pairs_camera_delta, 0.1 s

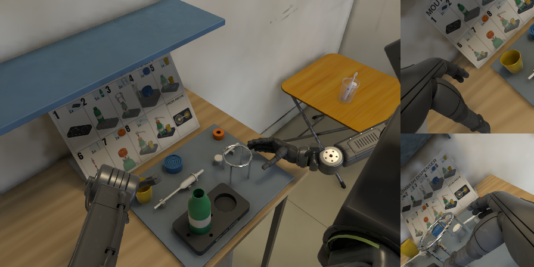R 170 62 959, -94 33 -9, -30 -67 68, 81, tips 13 -10 103, 18 88 104, 3 89 105, -11 89 103, -23 85 87. L -189 159 724, 3 71 70, 62 54 -57, 78, tips 13 6 105, 20 -85 106, 5 -84 105, -9 -33 55, -18 -33 50. Base. Camera 800, -3 -71 -70

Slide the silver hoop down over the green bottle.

R: position x=-24 y=+7 z=-3 rotation rx=-0.2 ry=+0.1 rz=-0.1 grip=-3 thumb thumb_x=+0 thumb_y=+5 thumb_z=+1 index index_x=+0 index_y=-5 index_z=+1 middle middle_x=+0 middle_y=-4 middle_z=+0 ring ring_x=+0 ring_y=-3 ring_z=+0 little little_x=+0 little_y=-2 little_z=+1 | L: position x=+0 y=+0 z=+0 thumb thumb_x=+0 thumb_y=+0 thumb_z=+0 index index_x=+0 index_y=+0 index_z=+0 middle middle_x=+0 middle_y=+0 middle_z=+0 ring ring_x=+0 ring_y=+0 ring_z=+0 little little_x=+0 little_y=+0 little_z=+0 | base forward=+0 left=+0 turn_left=+0.0
